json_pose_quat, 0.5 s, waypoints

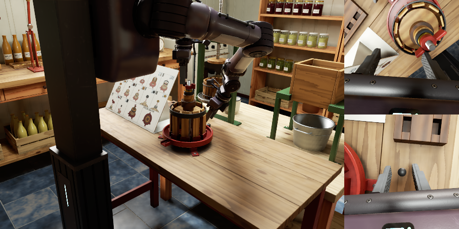R 530 -32 49, -5 47 -88, 100 10 0, 38. L 373 -8 261, 0 -1 -100, -81 -58 0, 77. Base. Camera -486 -757 564, 67 64 -38, 69 -73 1
{"right": {"position": [0.530, -0.032, 0.049], "rotation": [0.178, -0.652, -0.719, -0.162], "gripper": 0.038}, "left": {"position": [0.373, -0.008, 0.261], "rotation": [0.003, 0.889, -0.458, 0.001], "gripper": 0.077}, "base": [0.000, 0.000, 0.000]}

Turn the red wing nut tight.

{"right": {"position": [0.530, -0.032, 0.048]}, "left": {"position": [0.409, -0.042, 0.260], "rotation": [0.001, 0.889, -0.457, 0.000], "gripper": 0.076}}
